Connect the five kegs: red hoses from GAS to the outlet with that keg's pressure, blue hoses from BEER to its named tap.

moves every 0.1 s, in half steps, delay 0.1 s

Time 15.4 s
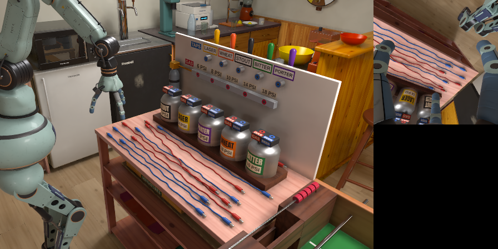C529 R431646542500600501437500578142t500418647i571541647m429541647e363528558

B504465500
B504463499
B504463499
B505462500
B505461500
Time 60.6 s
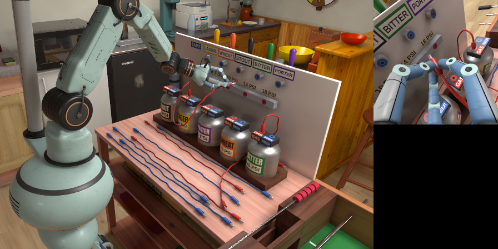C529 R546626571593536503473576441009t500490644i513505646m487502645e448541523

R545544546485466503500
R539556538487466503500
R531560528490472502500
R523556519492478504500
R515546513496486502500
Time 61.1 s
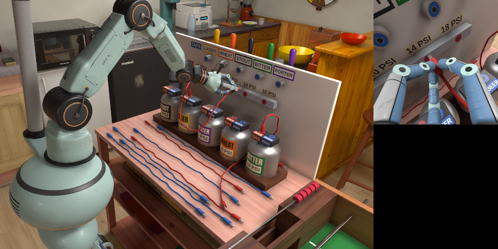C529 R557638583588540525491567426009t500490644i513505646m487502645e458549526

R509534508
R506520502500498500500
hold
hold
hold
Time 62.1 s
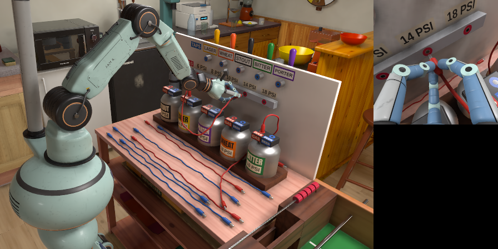C529 R559646586586541530496565424009t500490644i513505646m487502645e462554528

R507498504
R506500502
R503500503
R505500504
R509500508
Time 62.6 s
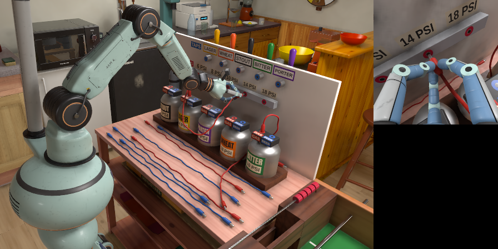C529 R561646587586541530496565424009t500490644i513505646m487502645e463555528

R512500510
R514500512
R512500510
R512498510
R512498510
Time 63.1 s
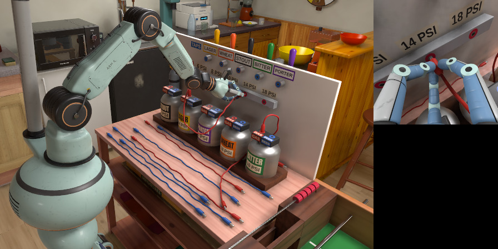C529 R564646589586541530496565424008t500491644i513506646m487503645e464558529

R509500508
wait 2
Rt500510494i478489486m521492488
Rt500516490i472485479m528488481
R506500505t500517489i471485478m529488480
R511500509
R514500512
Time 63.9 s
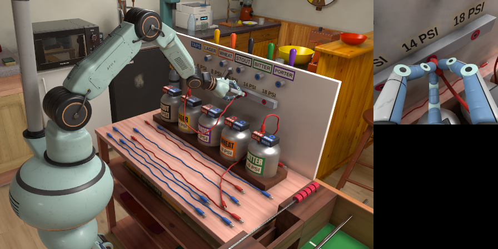C529 R565646590586541530496565424007t500492643i512506645m487503644e465558529

R517500514t500515491i471484478
R521500515t500514491m529488479
Rt500514491m529488480
hold
hold
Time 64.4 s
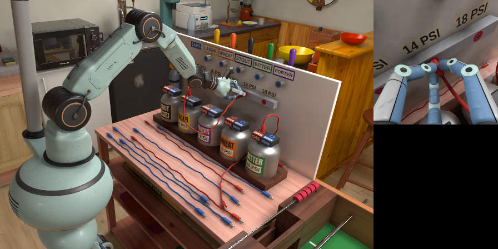C529 R566646591586542530495565424007t500494642i512507645m487503644e465559530

hold
hold
R503498505t500512492i475485482m525489483
R496498499t500505497i489493494m511495494
R496498499t500499500i500501500m500501500
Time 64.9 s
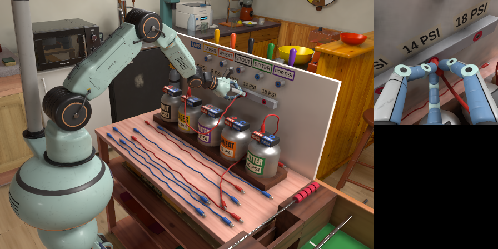C529 R566646591586541530496565424007t500493643i512507646m486503645e465558530

R494496501t500498500i502502500m498502500
R490494499t500496500i503502500m497502500
R487492497t500491502i505502499m495505500
R490494497t500490503i505503500m496506501
Rt500491503
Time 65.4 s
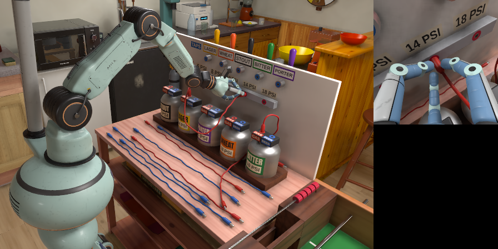C529 R563644590586541530496565424022t500484644i518510646m481508645e464557529

Rt500494502i502501501m499503501
Rt500496501
Rt500495501i503501500m497502501
R496498499m497502501
R491496498t500497500i502501500
R484490494m499501500
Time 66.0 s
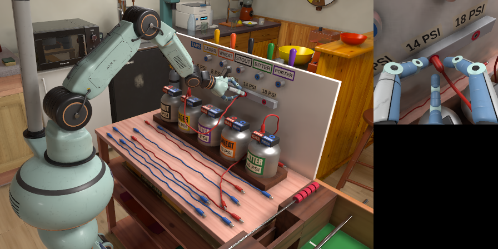C529 R563644590586541530496565424033t500476647i521512646m479512646e463556529

R476486488t500499500
R468476476501504498500
R461470462503510500500
R459464443507518501500
R461460426511526499500
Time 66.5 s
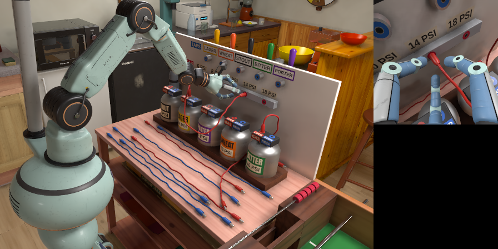C529 R556639585587540528494566425035t500474647i522513646m478513647e458549526

R468464416513532497500
R476468413511534499500
R483470411511536499500
R487472409513536497500
R490474409513536497500
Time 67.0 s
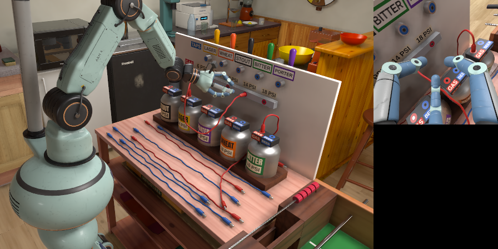C529 R547628559593537504473575439035t500474647i522513647m478513647e448538517

R494474407513536497500
R496476408513536497500
R497478407514538499500
R499480408513536500500
R497484407511536499500
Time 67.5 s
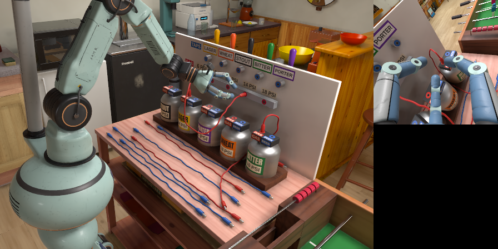C529 R546622536591536481459581458035t500474647i522513647m478513647e445534511

R496492405513536497500
R497498407513536497500
R497510407513536497500
R496524411514536499500
R494544420514536499500
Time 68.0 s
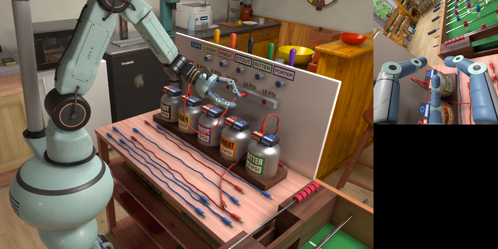C529 R545621510582538457451586484035t500474647i522513647m478513647e444532505

R494560430511536499500
R495574446511534499500
R495584465513534497500
R494590479513534497500
R495594491514534499500
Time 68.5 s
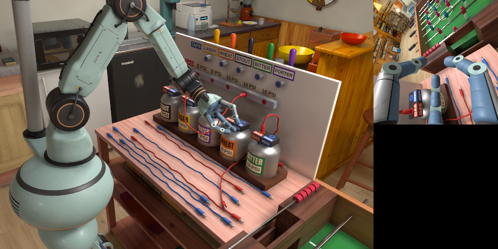C529 R543638492565544438452587511035t500474647i522513647m478513647e457539508

R495596496514536499500
R496596499514534499500
R497596500514534499500
R497596497514534499500
R498596496514534499500
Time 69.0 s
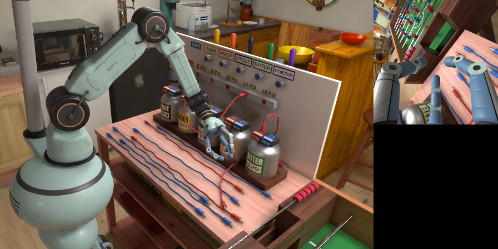C529 R540668490540552425463584539035t500474647i522513647m478513647e476562517

R499594494514532499500
R499594492514532499500
R499594492514532499500
R501582490511528499500
R502566488508522499500
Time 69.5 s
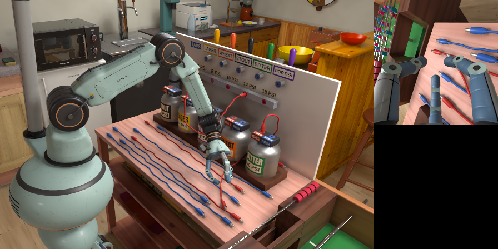C529 R539691488519561423477579557035t500474647i522513647m478513647e486578518

R502548491506514499500
R499534494504508498500
R500516497
R501504498
hold
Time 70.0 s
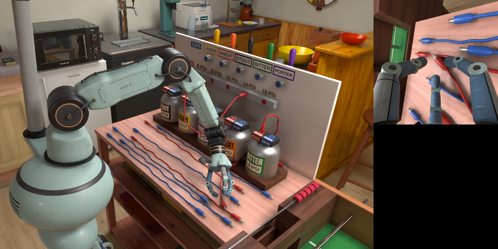C529 R539704486509564424486577563035t500474647i522513647m478513647e491589517

R500500500
R501502498t500505500i496498500m504498500
R503514487
R506528477t500503499i496498499m504498499
R504532483502498501500t500512495i485491493m515491493
R502526494t500505499i494497498m506497498
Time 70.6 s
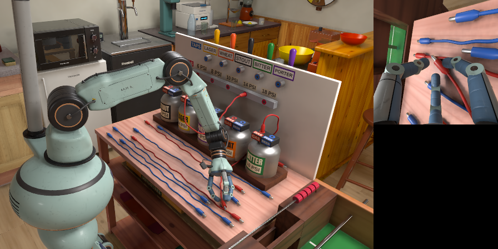C529 R540708483509564424485577563026t500479646i518510646m482510646e492591515

R500522500t500510496i488493494m512493494
R500522500t500494503i506505504m494505504
R500516500500500500500i506507504m493508505
Ri508509505m490511506
Ri506509504m493510504
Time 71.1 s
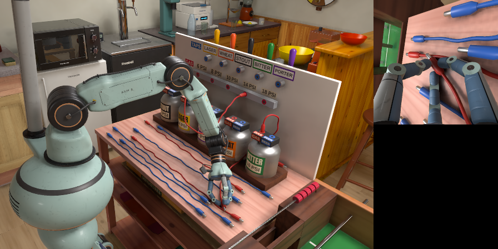C529 R540712483510564424485576563018t500481646i516504645m486505645e493596515

R501506498i506510503m492511504
Ri505511503m491512504
Ri505511503m490513504
Ri505512503
Ri505512503m489514505
Ri505513503m488514505
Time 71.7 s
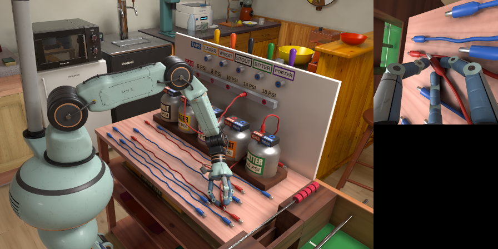C529 R540712483510564424485576563021t500480647i517507646m485507645e493595515

Rt500505500i496502501m499503503
Ri495500500m501501502
R500510500t500505500i495500500m502501502
Rt500502499i494501498m502502500
Rt500508496i486497494m510498496
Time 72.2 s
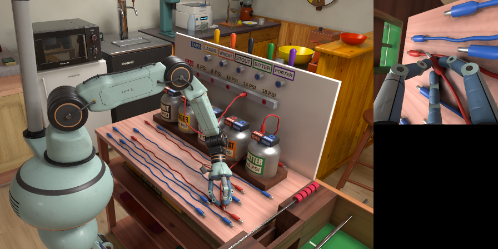C529 R540712483510564424485576563016t500484647i517504647m486504646e493595515

Rt500514493i479493490m516495491
Rt500516492i478492488m519493489
hold
hold
R501506498
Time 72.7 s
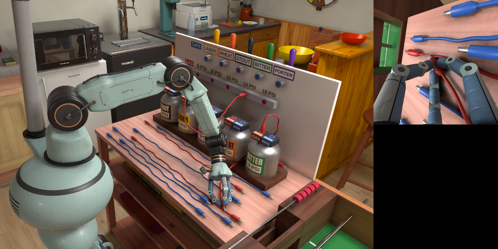C529 R540712483509565424485576563011t500487645i515503646m488503645e493596515

hold
hold
R501502498
R501496498
R501488498
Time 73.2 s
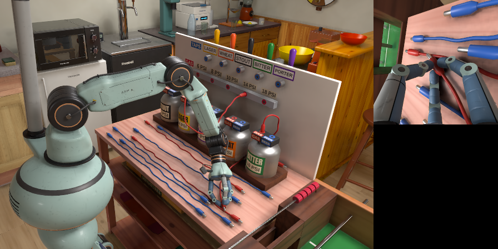C529 R540712483509565424485576563011t500488645i515503646m488503645e493595515

R500478500498498499500
R497462503498494499500
R495444506497490500500
R491428511496482502500
R486412517496474502500
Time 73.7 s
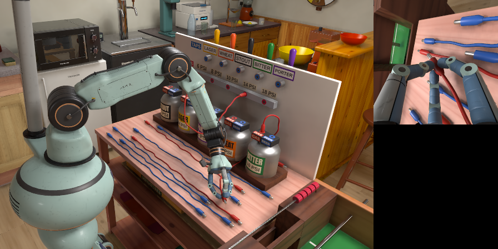C529 R540702484514563424481577561010t500488645i515504646m488504645e491588515

R482404524494468501500t500511494m517494491
R479402529493466502500
R477404533493466502500
R476406535494466501500
R474408538493468499500i480492489
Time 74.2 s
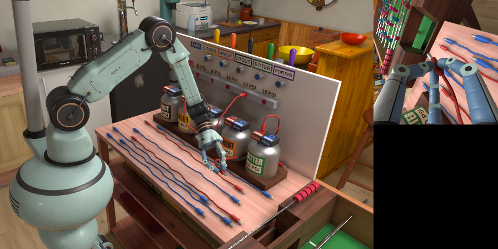C529 R535673492539560430461580547010t500489645i514504646m488504645e473558517

R471408541492468501500
R473410542493466502500t500510495i481493490m517494491
R473412545493466502500
R473418548493468502500t500509496
R475420555494468501500t500508496i482492490m516495491
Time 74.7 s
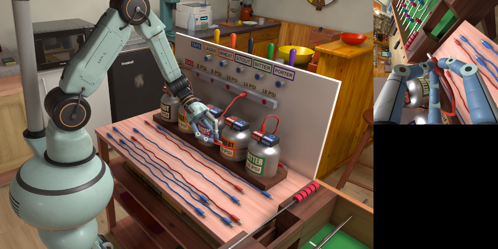C529 R528651504558557441450581529010t500489645i514505646m487504645e457542514

R478422565494466501500i483492491m515495492
R480430571493466502500t500507496i484493491
R483438577493468502500t500506497i484493492m514496493
R486448582494468501500i485494492m513496493
R491458589494466501500
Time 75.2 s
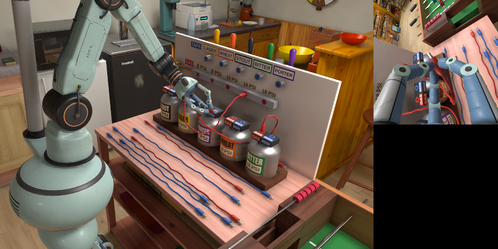C529 R523630526574554461443582505010t500489645i514505647m487504645e437530508

R494468594494466501500t500505497m513497493
R498478600496466502500
R501488602496464502500
R505494600494464501500t500507497i484493491m515495492
R508498600494466501500t500508496i482491490m517494491
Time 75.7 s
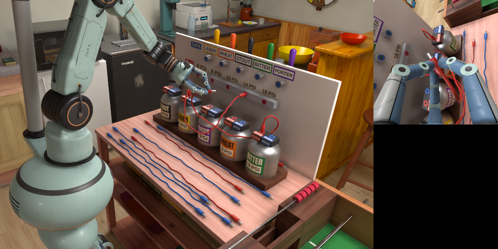C529 R522624551582554482444581484011t500489645i514505647m487504645e434530510

R512500601494466501500i481491489m518494490
R518502601494464501500m517494491
R522504599496464502500i482492490
R529504597496464502500m516495491
R537510593494464501500t500507496
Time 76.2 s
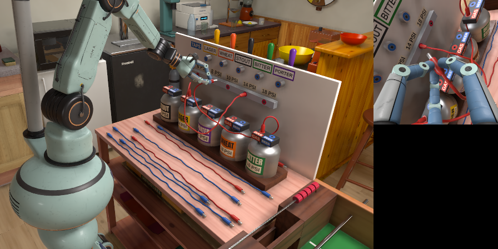C529 R526625579584554506452579462010t500489645i515504647m488504645e437534518

R545520587494466501500m515495492
R550536581496466502500t500506497i482493491
R549554569496464502500i481494490m516493491
R542564553496468502500t500506497i480494489m517493490
R532564534497476500500
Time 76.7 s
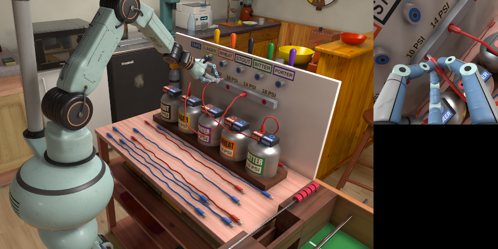C529 R539636603577556530467576443009t500490644i515503646m488504645e449546529

R520556522500484500500i481495490m516493491
R512542510500492500500
R507526504t500505498
Ri481496490
hold
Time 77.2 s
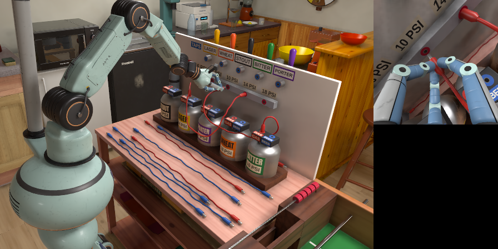C529 R542645606575556536472575440009t500490644i515503646m488504645e454552533

R500500500m515494492
Rt500504498i482497491m515495492
R502502501499498502500i483497492m514495493
R505500504496496505500t500503499i483498492
R508498506496496505500m513495493
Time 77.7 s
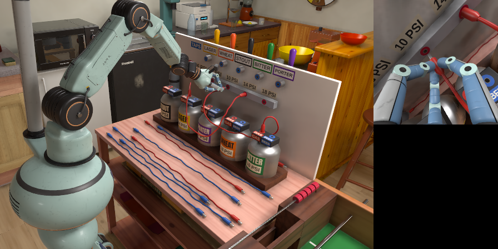C529 R542646606574557536472574440009t500490644i514504646m488504645e454552533

R509498508496496505500
R506498505496498505500t500502499i484498493m513496493
R503498503i485498493
R503498503t500501500i486499494m512497494
R509500505
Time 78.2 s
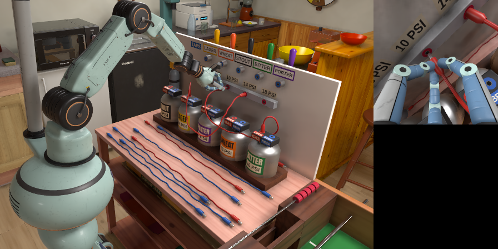C529 R544645608571561536471572437010t500490645i514504647m487504645e455553533

R511500509
R512498510t500500499i487499494m511498494
R514498512i487500495m511498495
R514500512t500499500i488500495m510498495
R512500510t500501500i485497493m514495493
